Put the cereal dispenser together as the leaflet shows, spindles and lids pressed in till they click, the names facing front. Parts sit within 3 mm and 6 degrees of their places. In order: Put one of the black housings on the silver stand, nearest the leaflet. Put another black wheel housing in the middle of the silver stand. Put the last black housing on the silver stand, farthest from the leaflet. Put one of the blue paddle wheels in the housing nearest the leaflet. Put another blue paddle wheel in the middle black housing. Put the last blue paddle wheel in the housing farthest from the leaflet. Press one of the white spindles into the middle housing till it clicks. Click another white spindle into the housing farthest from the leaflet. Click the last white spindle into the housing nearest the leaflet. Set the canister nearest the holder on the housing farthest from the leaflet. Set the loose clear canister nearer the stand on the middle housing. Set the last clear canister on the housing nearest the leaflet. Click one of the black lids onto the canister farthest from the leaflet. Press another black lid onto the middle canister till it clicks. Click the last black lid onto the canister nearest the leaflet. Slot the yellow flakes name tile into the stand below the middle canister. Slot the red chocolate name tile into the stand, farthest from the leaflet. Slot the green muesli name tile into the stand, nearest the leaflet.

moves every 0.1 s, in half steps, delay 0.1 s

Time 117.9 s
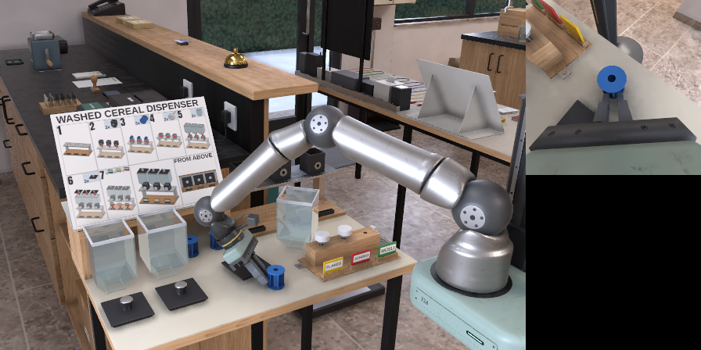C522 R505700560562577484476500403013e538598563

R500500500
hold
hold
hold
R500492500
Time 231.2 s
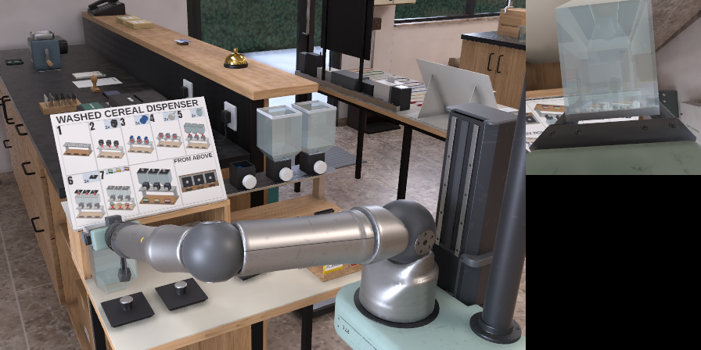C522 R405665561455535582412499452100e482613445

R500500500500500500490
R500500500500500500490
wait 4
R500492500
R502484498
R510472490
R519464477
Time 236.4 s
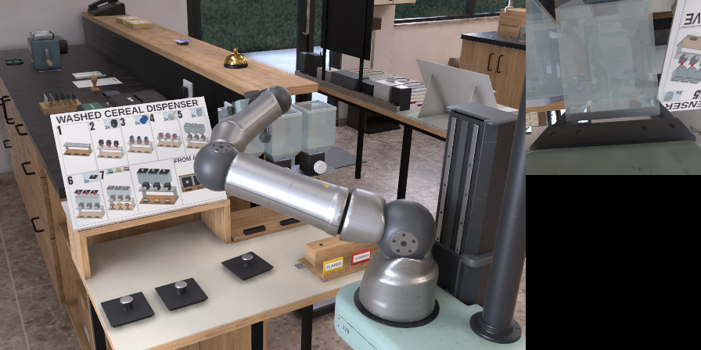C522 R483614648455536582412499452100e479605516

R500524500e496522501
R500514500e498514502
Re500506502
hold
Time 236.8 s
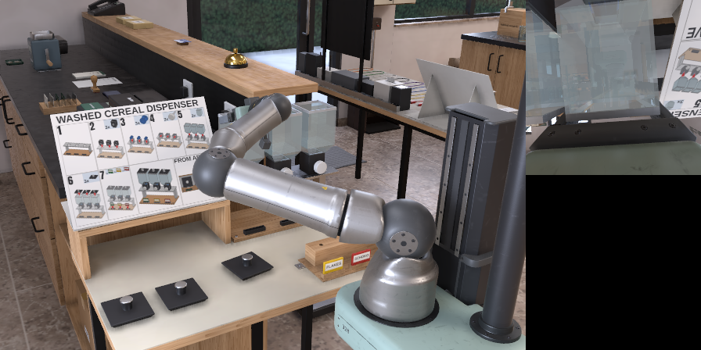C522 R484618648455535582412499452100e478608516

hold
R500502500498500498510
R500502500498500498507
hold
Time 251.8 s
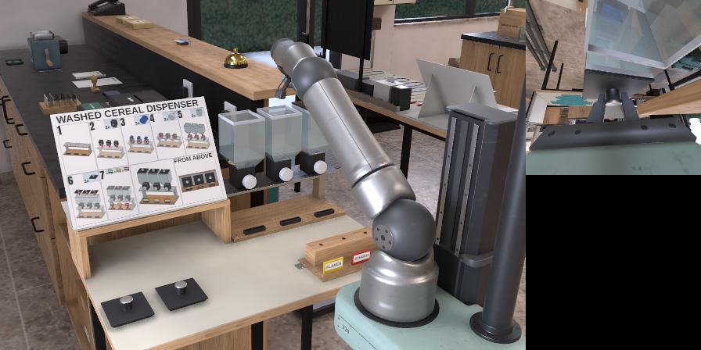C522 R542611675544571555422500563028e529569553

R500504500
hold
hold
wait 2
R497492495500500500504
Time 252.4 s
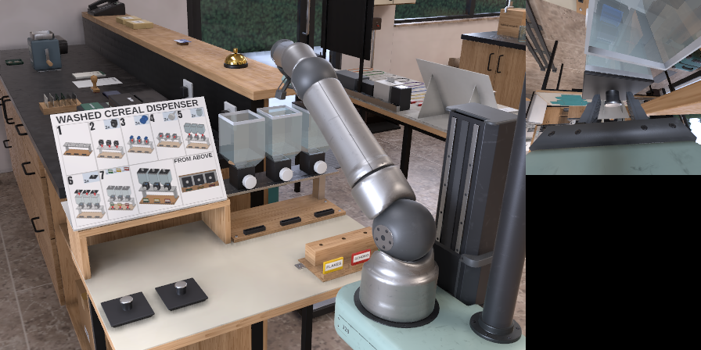C522 R542612675544571555422500563046e529569553

R494482491
R488472481
R482468468498498500500
R472474447498494502500e498450451
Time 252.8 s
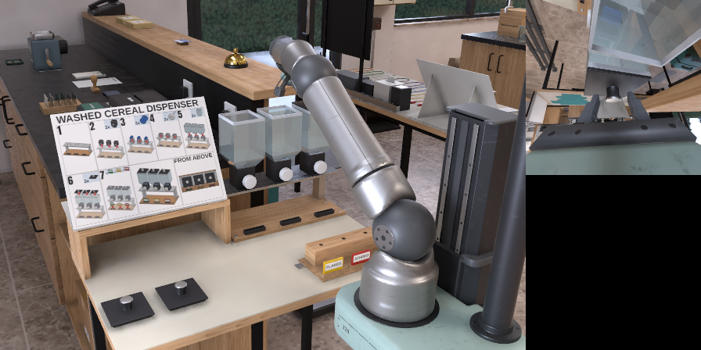C522 R541608673544571555422500563050e529567551

R467486432498492502500
R462500417496490501500
R458514406494488501500
R459518402494488501500
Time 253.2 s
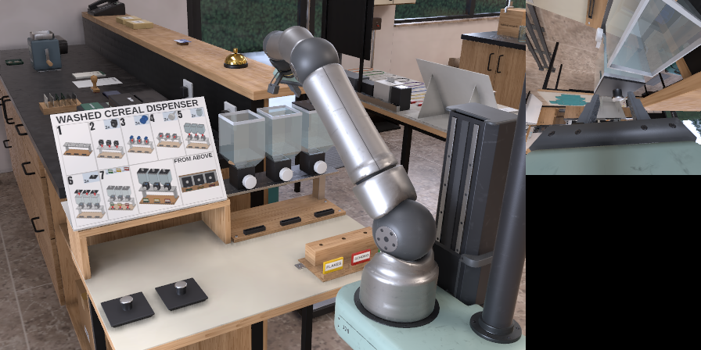C522 R534605658540572556418500558050e527555537

R459522402491486502500
R456526405491486502500
R455532409493488503500
R450544416494488501500
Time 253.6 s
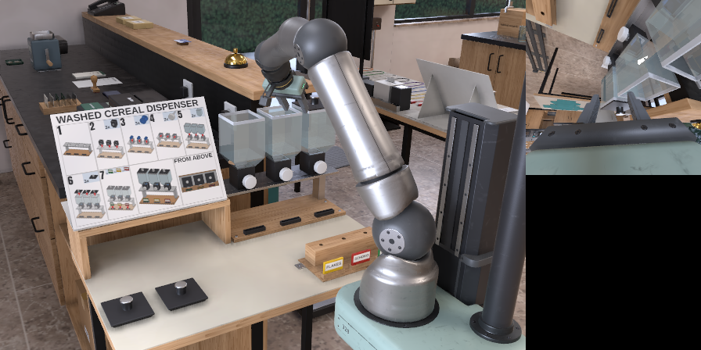C522 R524610637533576556413502548050e529544519

R448552424494486501500
R445558429493486503500
R445562429491488502500
R443564431492488500500e494498480
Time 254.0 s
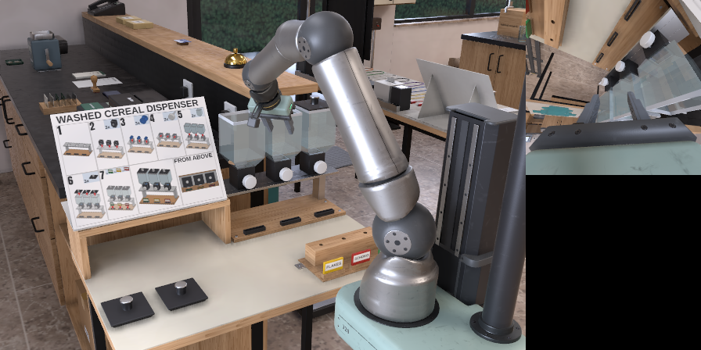C522 R513621620526578556408502539050e529540509

R443564431494486501500
R445562431493486503500
R443562431493486503500
R445564431493488503500
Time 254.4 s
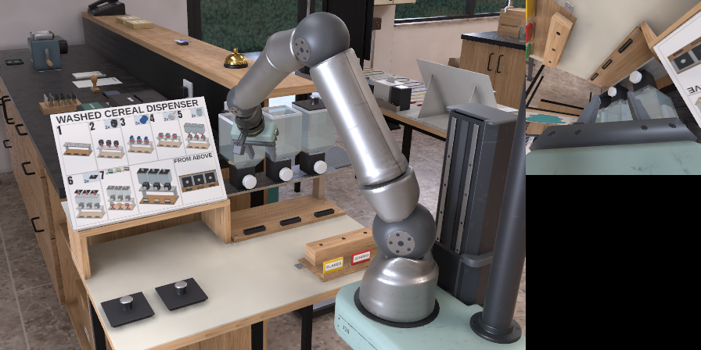C522 R500635605520581555404503529050e527541505

R445564429494488501500
R443564429494486501500
R443564431493486503500
R445564429493486503500
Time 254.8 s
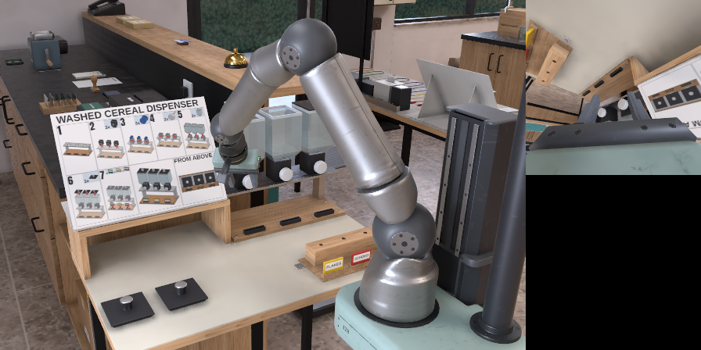C522 R488649589513584553402504519050e520543500

R443562429493486503500
R443562429494486501500
R445564431494486501500
R445564429493488503500
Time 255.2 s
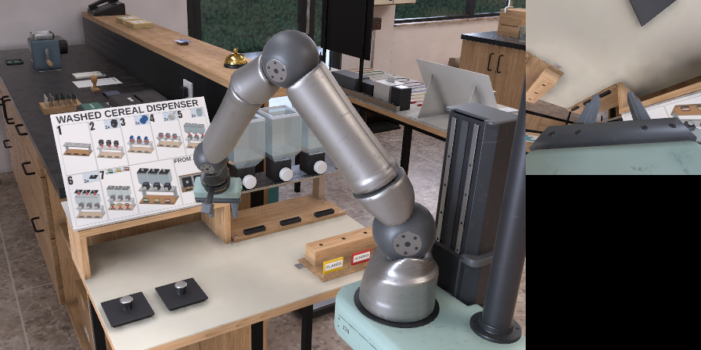C522 R475663574507586550400503509050e512548496

R445562429493488503500e462528486
R443562431493486503500
R444562433493486503500
R450558437493488503500
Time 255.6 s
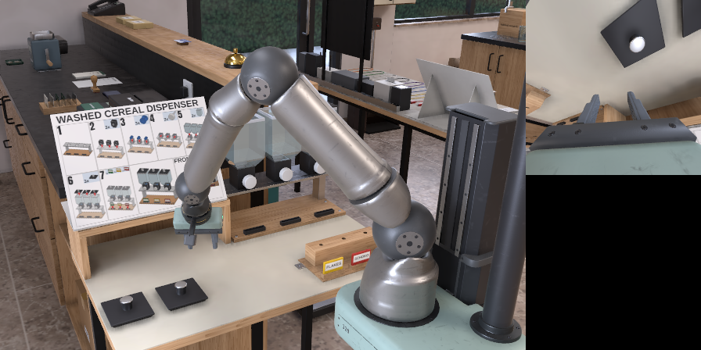C522 R463677559501589546400502499050e503554492

R457550442496488501500
R468536459498492502500
R479524473498494502500
R490510490
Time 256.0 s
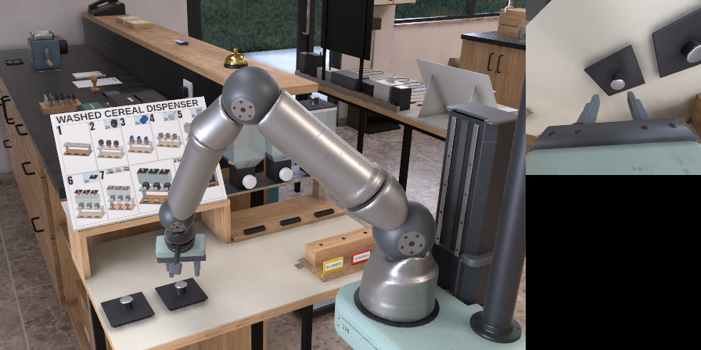C522 R453688546497590543400501491050e496562487

hold
hold
hold
hold
R500510502
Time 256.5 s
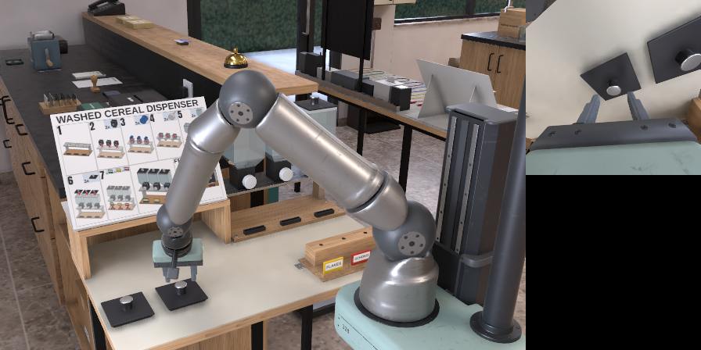C522 R452689545495590542401500490050e495562487

R499522506
R498532508
R498536510
R498530508498500500500
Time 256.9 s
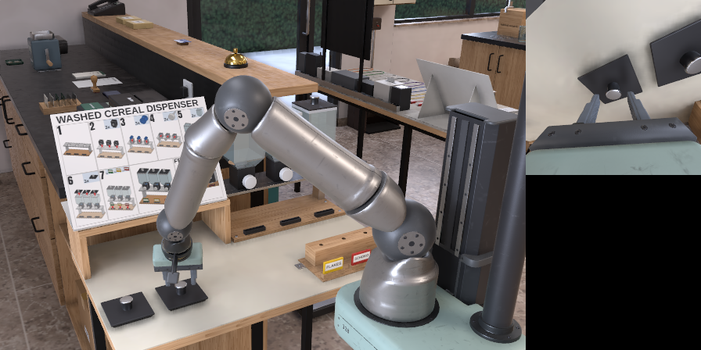C522 R452693546496590542401500490050e492566487

R499518504
hold
R498502500
R500502500500500500460
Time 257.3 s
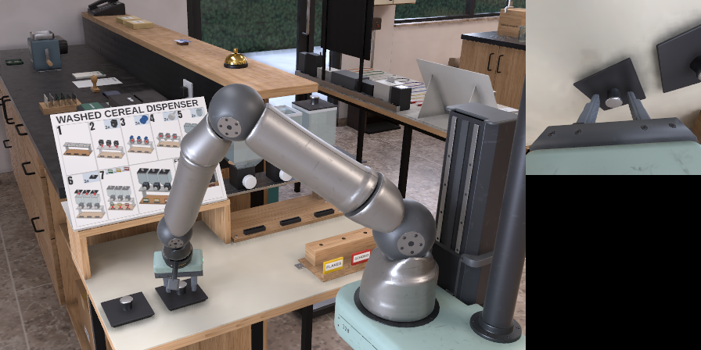C522 R451698547496591542401500490050e490569489

R500502500500500500460
R500500500500500500467
hold
hold
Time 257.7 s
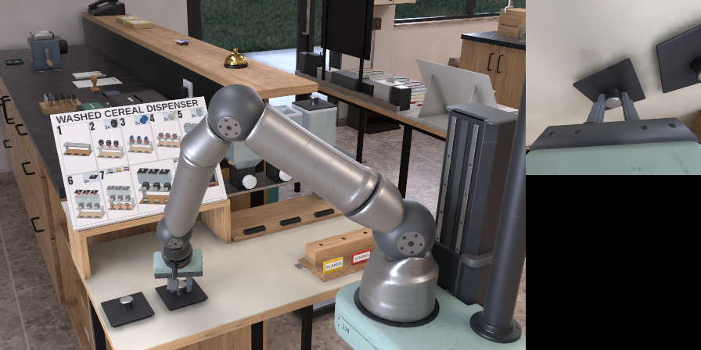C522 R451698547496591542401500490028e490569489

hold
R502492500
R504480503
R510464510
R518448522
R531436537
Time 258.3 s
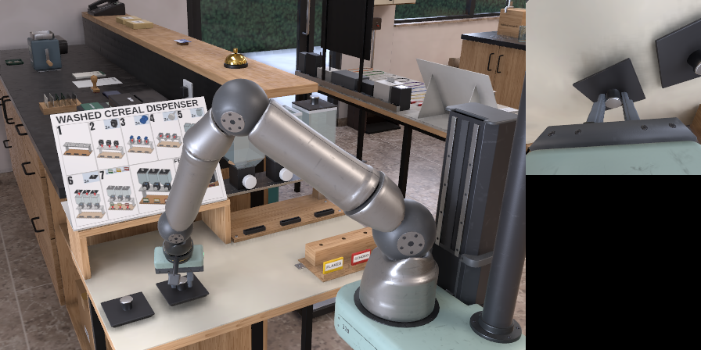C522 R452694548496591542401500489028e492566490

R542428545e558444534
R546424552e566442538
R550422555e568446536
R550424557e569450533
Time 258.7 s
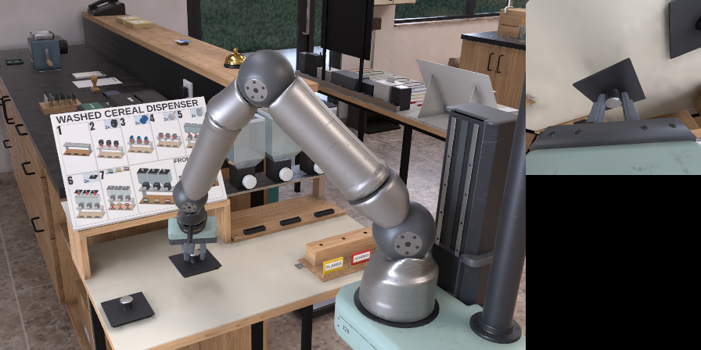C522 R461679558495591542401500489028e505554496

R550422557e570456529
R550424557e570460525
R550424557e569464520
R550422557e568468516
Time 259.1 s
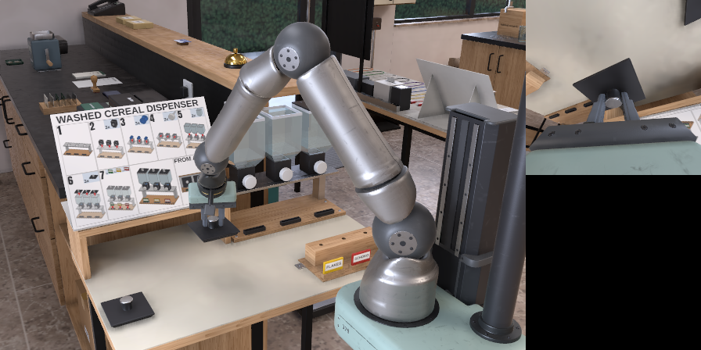C522 R472662570496591542401500489028e520543503

R550422555e565472511
R550424555e560478506
R550424557e555482503
R550422557e549484502
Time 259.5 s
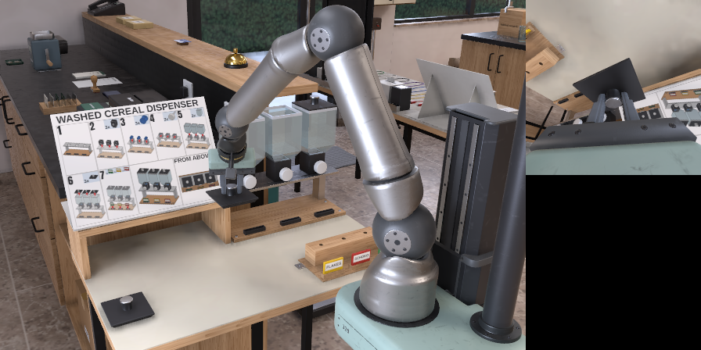C522 R483645582496591542401500490028e535537505

R550422557e543486501
R550424557e536490501
R550424557502502500500e532492503
R550422557
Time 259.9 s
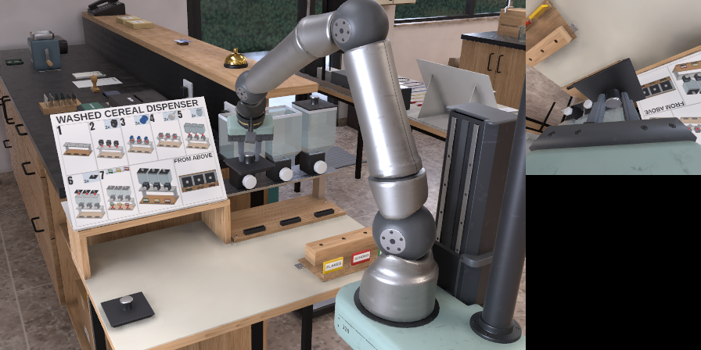C522 R494628595496591541401500489028e545534505

R548424557
R544432562
R541442570
R533460580
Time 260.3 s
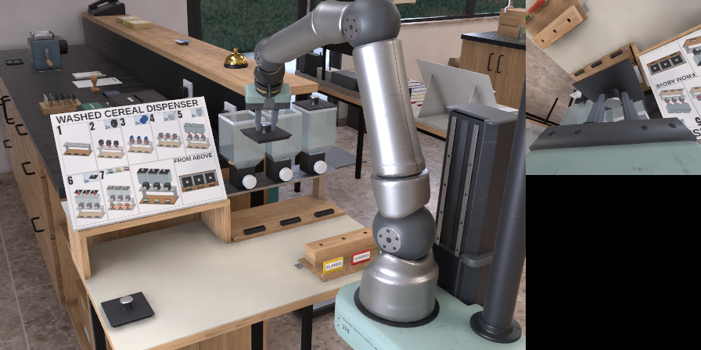C522 R504611608496591542400500490028e549533507

R524478591
R516494599
R511502604
R509504606
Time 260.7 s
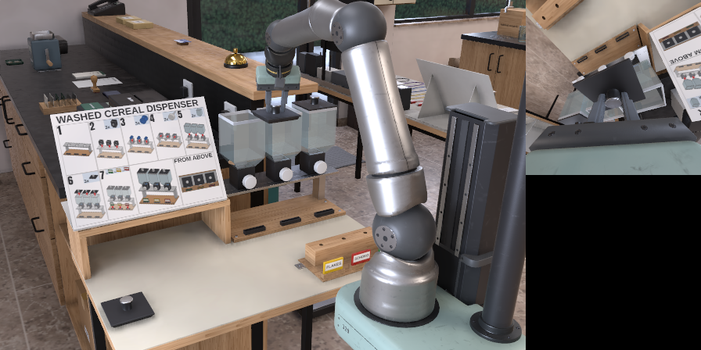C522 R510605627496591542400500490028e545538519

R509504606
R510504598
R509506586
R506504560
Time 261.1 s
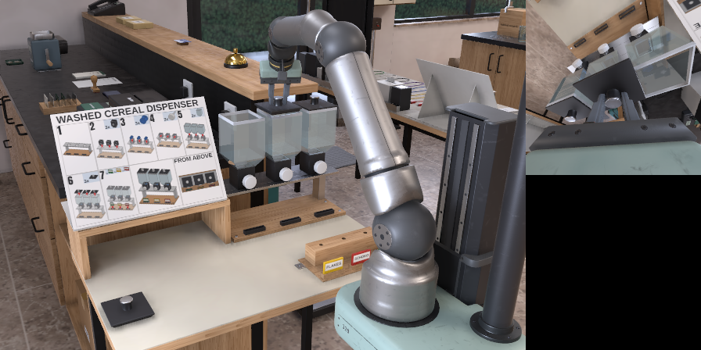C522 R513606650496591542400500490028e540550538

R502502539
R502498519
hold
hold
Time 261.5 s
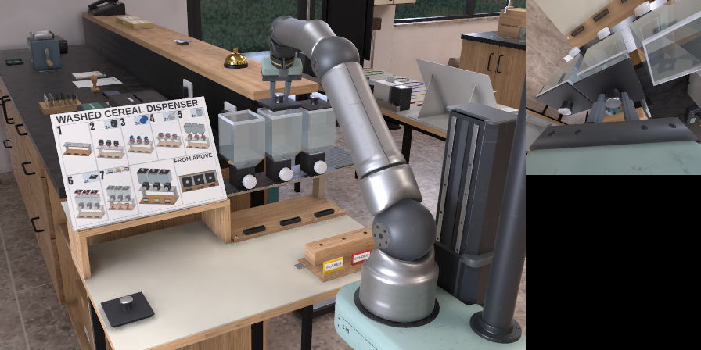C522 R514607659496591542400500490028e539557547

hold
hold
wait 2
R500502500500502500500
R500506500
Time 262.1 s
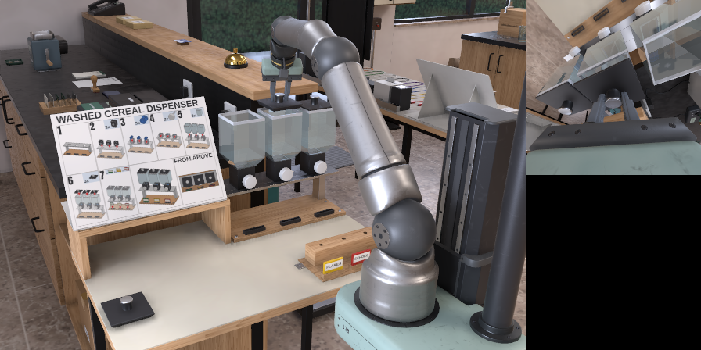C522 R514607659496591542400500491028e539557547

R500512500500502500500
R500518500
R500520500
R500520500
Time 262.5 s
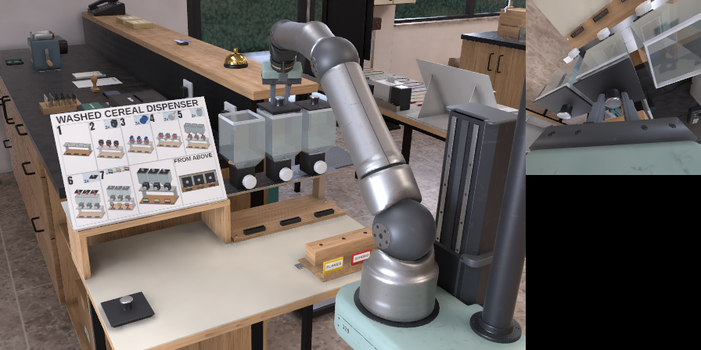C522 R514610659496591542400500492028e539557547

R500518500498500500500
R500520500
R500526502496500499500
R500532502
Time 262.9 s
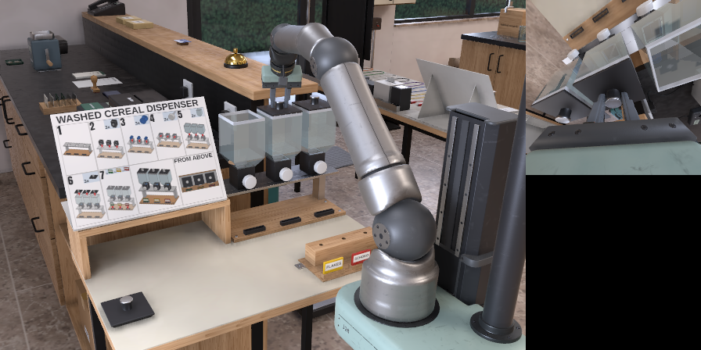C522 R514612659496590542400500492028e538557547

R500536502494500499500
R500536502
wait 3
R500534502
R500526502496500499500
R500516500498500500500
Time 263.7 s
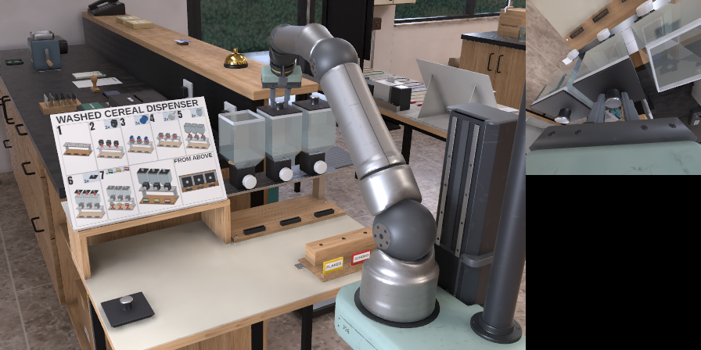C522 R514612660497591542400500492028e538558548

R500504500
R500494500500500500500
R500492500
hold
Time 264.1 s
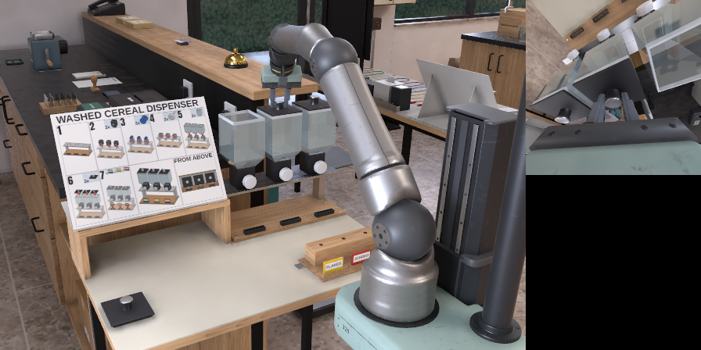C522 R514612660497591542400500492028e538558547

hold
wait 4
R500502498
R500506500
R500504500
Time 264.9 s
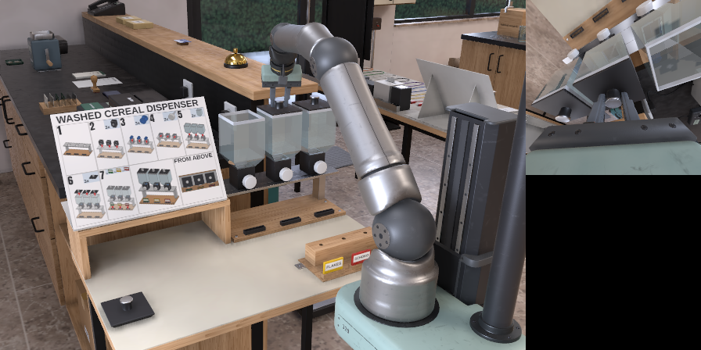C522 R514612659497591542400500492028e538557547

R500502500500500500518
hold
hold
hold
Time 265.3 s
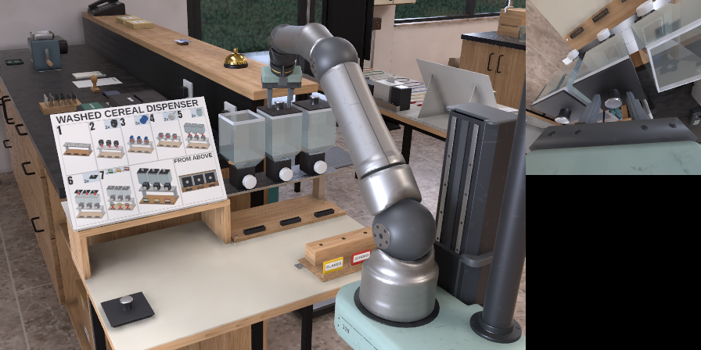C522 R514612659496591542400500492046e538557547

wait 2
R500490498500500500504
R500480492
R498472481
R492472468500498500500
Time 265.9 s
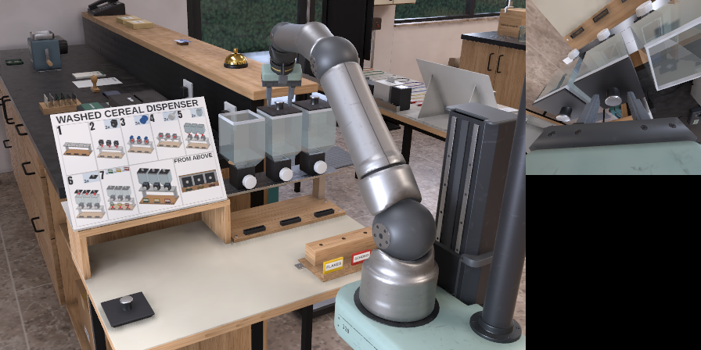C522 R514610659496590542400500492050e539557546

R482484449
R473500433500496500500
R464518419500494500500
R462530408498494500500e507458434
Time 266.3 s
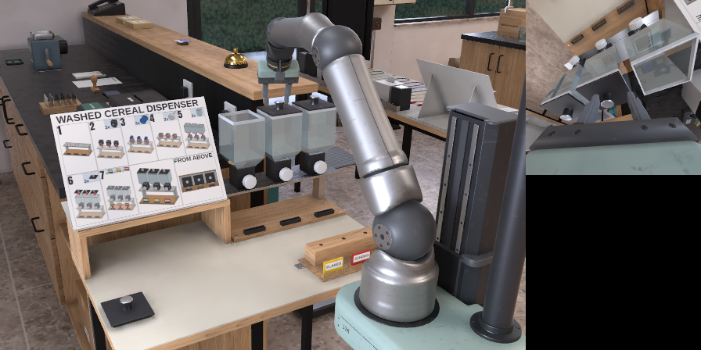C522 R510607648495590543401500490050e539549537

R459534404498492500500e511464437
R458534406500492500500
R457538410500494500500
R455542411498494500500
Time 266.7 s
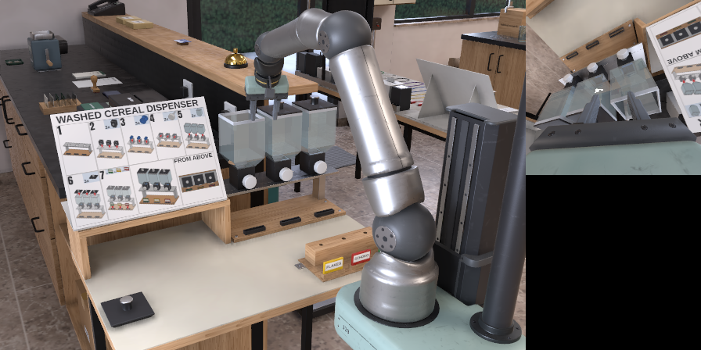C522 R501614628493590542401500484050e540541522

R450546416498492500500
R447550422500492500500
R444554425500494500500
R442558427498494500500
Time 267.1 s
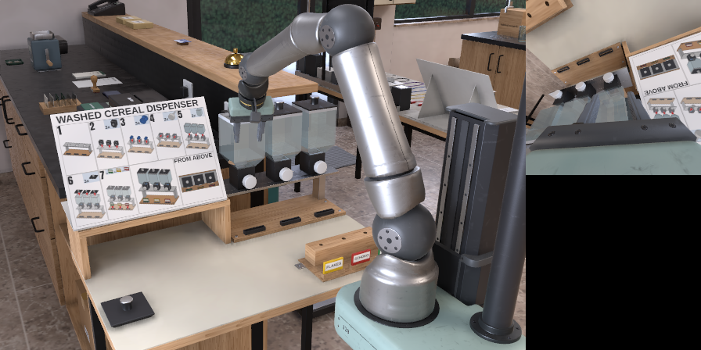C522 R490624610491590542402500479050e539538513

R439558428498492500500
R441558429500492500500
R441556429500492500500
R441556429500492500500
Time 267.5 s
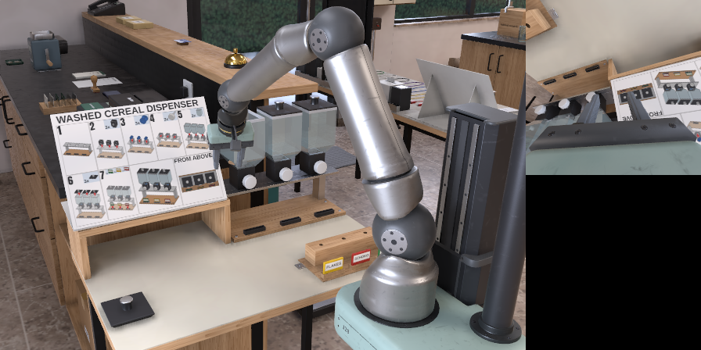C522 R477637594489590541403500474050e533539509

R441558429500492500500
R441558429500492500500
R441558429500494500500
R441558429498494500500e453522482
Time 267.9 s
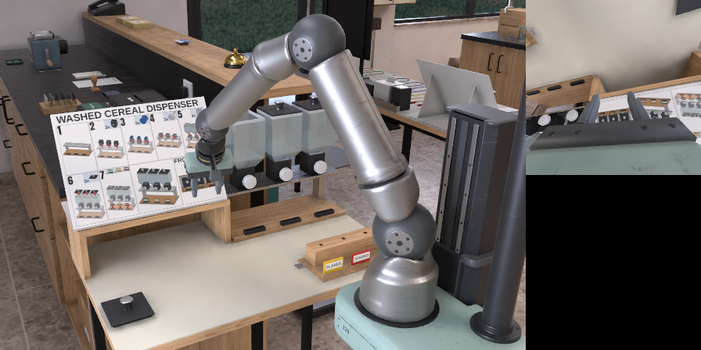C522 R464649578487590541405500468050e524542505

R441556429500492500500e453524482
R441558431500492500500e450528473
R440558426500492502500
R441556429500492502500
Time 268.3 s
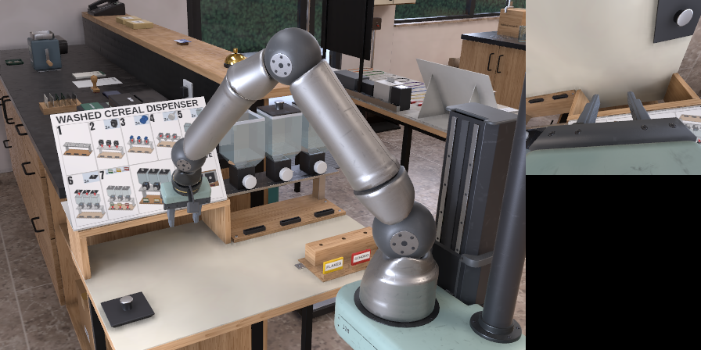C522 R450662562485591540407501463050e513548500

R441556429500492500500
R441558429500492500500
R441558429500492500500
R441556431500494500500
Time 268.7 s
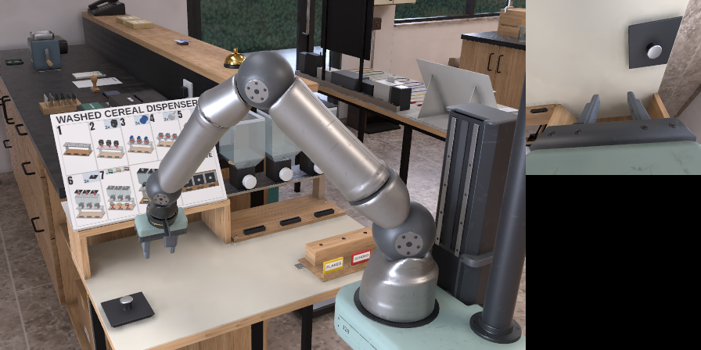C522 R437675547482591539409500458050e501556491

R446552436500494500500
R452546443500494502500
R466532458500494502500
R479520473
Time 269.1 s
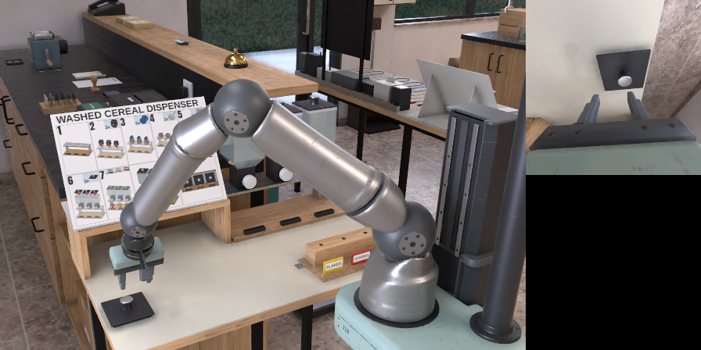C522 R425686533481591538411500454050e492567483

R490510488
hold
R500500500
hold
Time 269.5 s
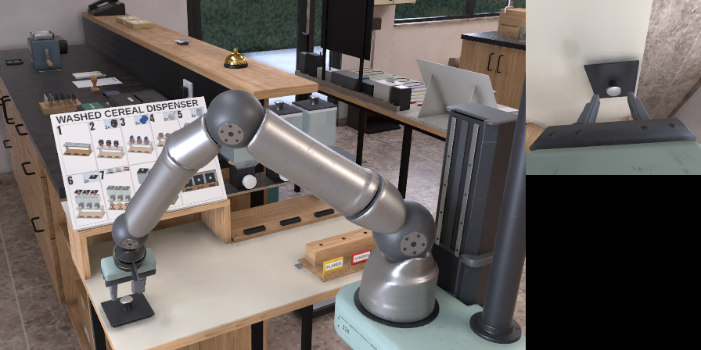C522 R422689529480590538412500453050e490570481

hold
hold
R498510502
R497522505
R494532509
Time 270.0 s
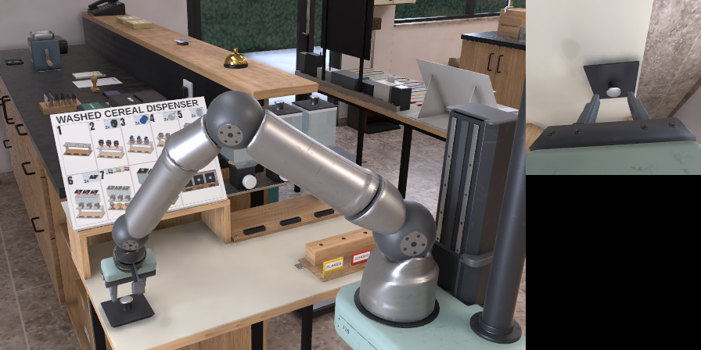C522 R422691529480590537412500452050e489570481

R494534509498500500500
R496530507
R497518504
hold
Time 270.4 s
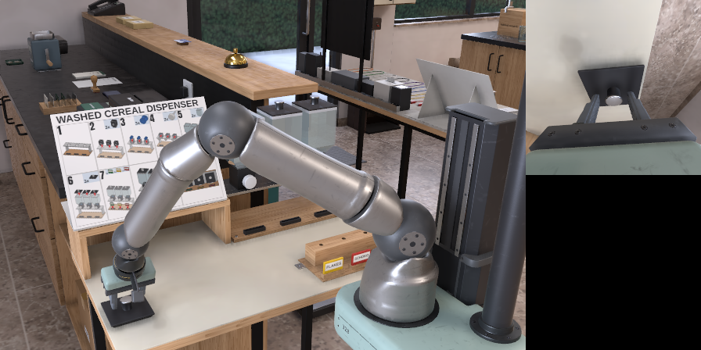C522 R421697531480591537412500453050e486575483

R500502500
R500500500500500500460
R500500500500500500460
R500500500500500500460
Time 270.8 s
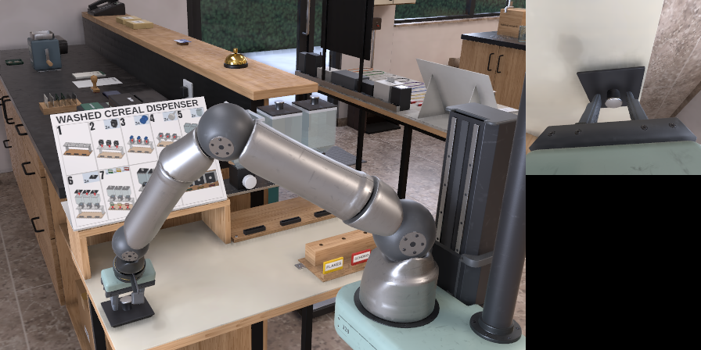C522 R421698531480591537412500452031e485576483

R500500500500500500490
R500500500500500500490
R500500500500500500490
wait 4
R500492500
R502482502
R507468514
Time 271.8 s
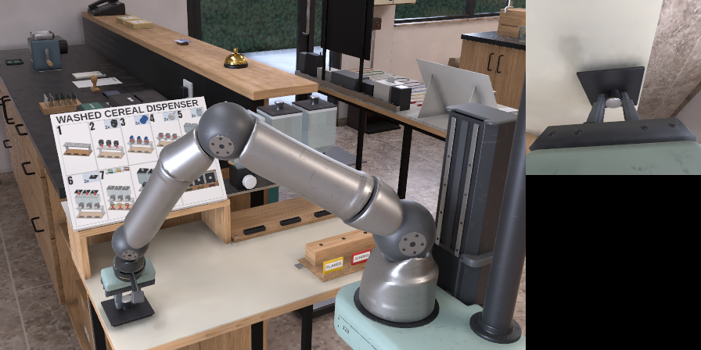C522 R421697531480591537412500452028e486575483

R515454526
R522440541
R530434553
R534432562
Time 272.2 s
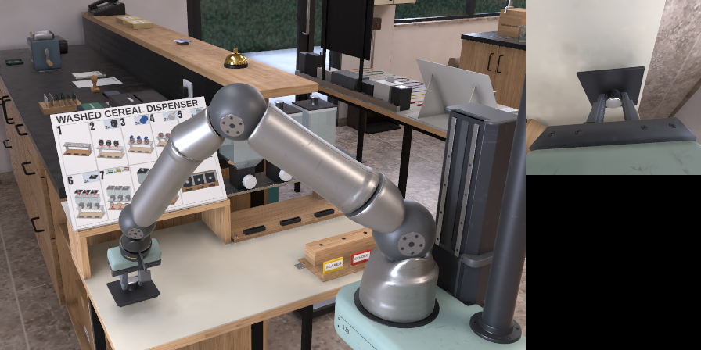C522 R425686538480591537412500452028e491568487

R538430565e547450549
R537430567e551452549
R537432569e552456545
R537432567e551462539
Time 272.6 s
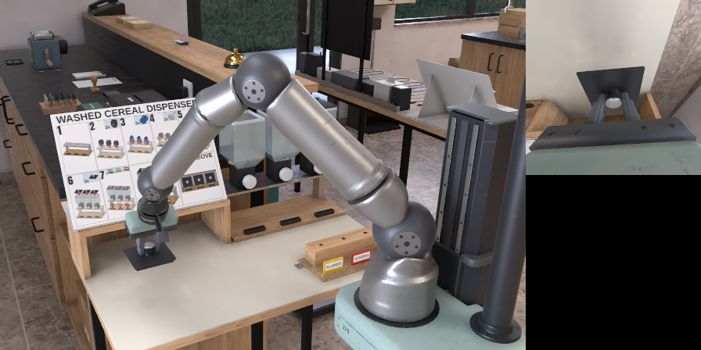C522 R433671552480591537412500452028e501557497

R537430567e554464536
R537430567e552468535
R537430569e551470531
R537430567e549474529
